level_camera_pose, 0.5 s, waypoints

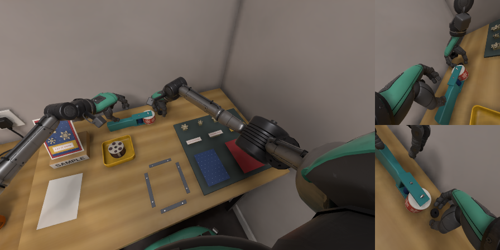R -112 541 537, -1 100 1, -67 -1 74, 37, tips 15 21 125, 24 73 125, 6 73 125, -10 40 66, -21 39 60. L -254 468 453, 14 94 31, -39 35 -86, 44, tips 15 -17 125, 23 -76 126, 6 -76 126, -10 -40 66, -21 -39 60. Base. Camera 557, 2 76 64, 100 -3 0
R472635384499600501433499574037t500500500i500500500m500500500r500500500l500500500 L437617363514594531461535414044t500500500i500500500m500500500r500500500l500500500 B500500500

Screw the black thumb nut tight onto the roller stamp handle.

R472635384499600501434499575027t500506499i500496500m500495500 L436617363514594531462534414027t500492500i500511500m500511500
